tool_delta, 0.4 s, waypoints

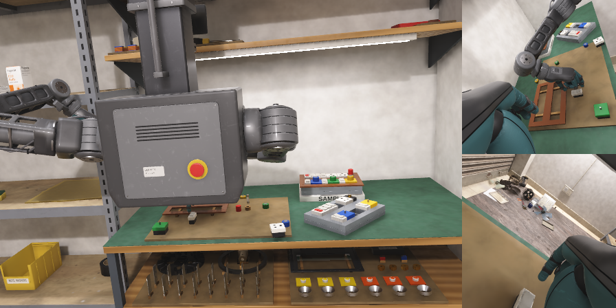R -186 462 1330, -1 100 -1, -11 -1 -99, 38, tips 15 11 124, 15 83 125, 6 44 75, -10 40 66. L -488 209 1311, -1 100 1, -92 0 -40, 96, tips 15 12 123, 21 -106 124, 4 -106 125, -13 -107 122. Base. Camera 538, -2 21 98, 100 8 0

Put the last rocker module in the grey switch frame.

R501501534500501499501t500500500i500500500m500500500r500500500 L500500500 B500500500
